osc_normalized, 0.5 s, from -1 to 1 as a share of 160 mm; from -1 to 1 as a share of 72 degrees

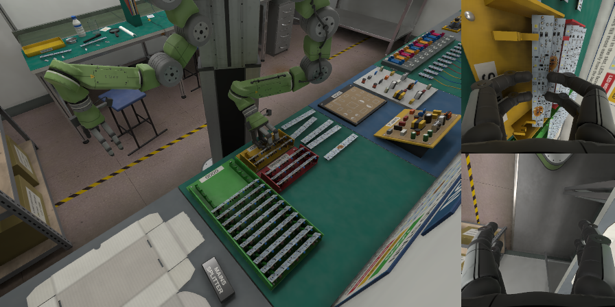R 277 -475 153, 0 0 -100, 67 74 0, 126, tips 18 -74 147, 18 74 147, -18 74 147, -18 -74 147. L 252 136 27, 61 43 -66, 54 39 75, 20, tips 18 20 130, 18 -16 130, -18 -16 130, -18 19 131. Base. Camera 914 -38 736, -67 1 -74, 7 100 -4

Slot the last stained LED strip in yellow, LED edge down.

[0.000, 0.000, 0.000, 0.000, 0.000, 0.000, -1.00, 0.000, 0.000, 0.000, 0.000, 0.000, 0.000, 0.000, 0.000, 0.000, 0.000, 0.000, 0.000, 0.078, -0.072, 0.286, -0.022, 0.042, -0.002, 0.56, 0.000, 0.014, 0.000, 0.000, -0.030, 0.002, 0.000, -0.030, 0.002, 0.000, 0.013, 0.001, 0.000, 0.000, 0.000]
